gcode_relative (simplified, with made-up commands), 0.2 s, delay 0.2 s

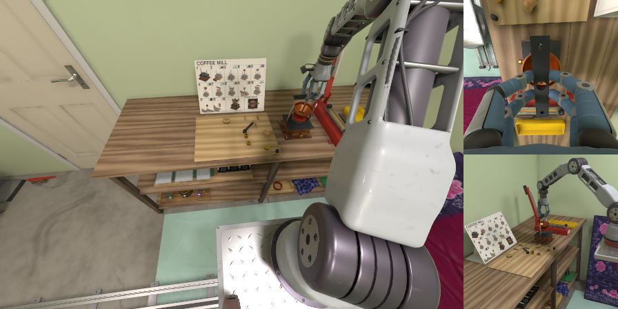R 821 -258 231, -1 1 -100, 100 0 -1, 20, tips 18 -17 146, 18 19 147, -18 20 146, -18 -17 146. Base. Head -6 54. Camera 195 183 672, 58 -6 -81, -10 -99 0

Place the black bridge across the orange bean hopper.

G91 G1 X0.1 Y-0.1 Z-5.4 A0.0 B0.0 C0.0 S5.2
